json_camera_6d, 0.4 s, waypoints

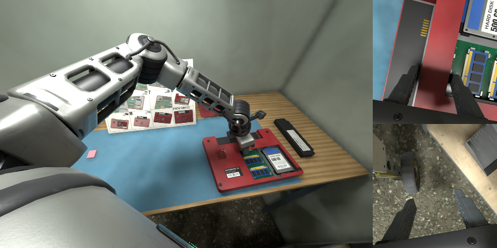R 213 783 431, 12 60 79, 94 19 -28, 60. L 228 89 549, 35 59 73, 18 72 -67, 51. Base. Head 28 47. Camera 1347, 0 -68 -73
{"right": {"position": [0.213, 0.783, 0.431], "rotation": [0.314, -0.781, 0.541, 0.942, 0.186, -0.279], "gripper": 0.060}, "left": {"position": [0.228, 0.089, 0.549], "rotation": [0.917, -0.370, -0.147, 0.184, 0.721, -0.668], "gripper": 0.051}, "base": [0.000, 0.000, 0.000], "head": [0.488, 0.820]}

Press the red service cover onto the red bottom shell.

{"right": {"position": [0.212, 0.783, 0.431], "rotation": [0.314, -0.780, 0.541, 0.942, 0.186, -0.279], "gripper": 0.060}, "left": {"position": [0.226, 0.078, 0.538], "rotation": [0.917, -0.370, -0.147, 0.184, 0.721, -0.668], "gripper": 0.051}, "base": [0.000, 0.000, 0.000], "head": [0.488, 0.820]}
